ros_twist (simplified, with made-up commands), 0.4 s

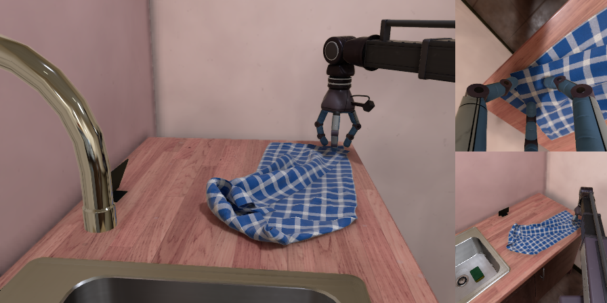R -77 -697 31, 0 0 -100, 87 -49 0, 49, tips 0 -32 147, 28 16 147, -28 16 147. Camera 896 -37 369, -63 -71 -30, -75 66 -1

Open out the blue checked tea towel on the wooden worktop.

twist: {linear: {x: 0.000, y: 0.000, z: -0.019}, angular: {x: 0.00, y: 0.00, z: 0.00}}
gripper: {position: 0.049}
thumb: {thumb_x: 0.000, thumb_y: 0.000, thumb_z: 0.000}
index: {index_x: 0.000, index_y: 0.000, index_z: 0.000}
middle: {middle_x: 0.000, middle_y: 0.000, middle_z: 0.000}
